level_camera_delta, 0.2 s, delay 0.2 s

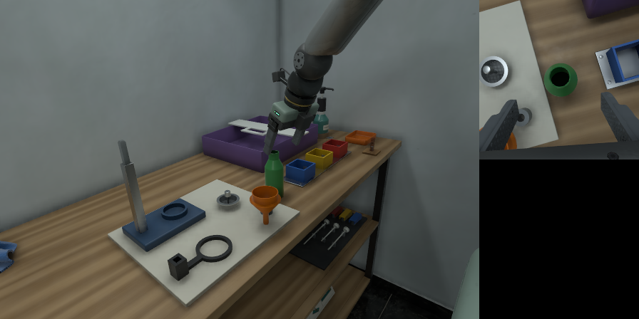R 93 251 688, -24 92 33, 81 0 58, 88. Base. Camera 418, -2 38 92, 100 6 0

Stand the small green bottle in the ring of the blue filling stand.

R491553518500500500500 B500500500
